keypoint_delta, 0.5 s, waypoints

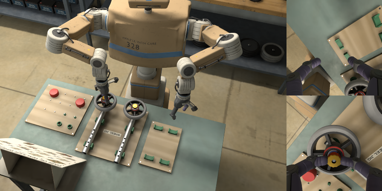R -194 1250 889, 0 100 0, 41 0 -91, 20, tips 0 -19 130, 0 18 131. L 191 1173 753, 0 100 0, -73 0 -68, 57, tips 0 37 146, 0 -36 147. Base. Camera 1344, 1 81 59, 100 -1 0

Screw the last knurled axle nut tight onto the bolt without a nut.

R501500500510500489489500512t500509495i500485491 L500500500498500496503500503t500500500i500499500 B500500500
